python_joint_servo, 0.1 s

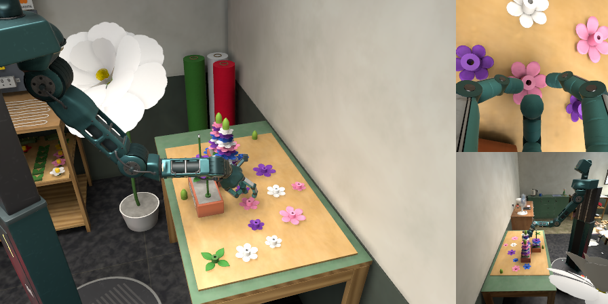R joints 43 27 61 46 -67 64, 547 -327 809, 41 -34 -85, -63 -78 1, 32, tips 0 -21 145, 26 15 153, 19 -11 99. Torso joints 702. Base. Camera -308 -1026 1731, 61 57 -55, 67 -74 -1
arm.servo_j([0.748, 0.474, 1.062, 0.804, -1.178, 1.109])
arm.gripper.move(0.032)
arm.move_thumb(0.000, -0.021, 0.145)
arm.move_index(0.026, 0.015, 0.153)
arm.move_middle(0.019, -0.011, 0.099)
torso.move(0.702)
base.move(0.000, 0.000, 0.000)

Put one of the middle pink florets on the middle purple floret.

arm.servo_j([0.747, 0.480, 1.035, 0.810, -1.163, 1.093])
arm.gripper.move(0.031)
arm.move_middle(0.019, -0.010, 0.099)
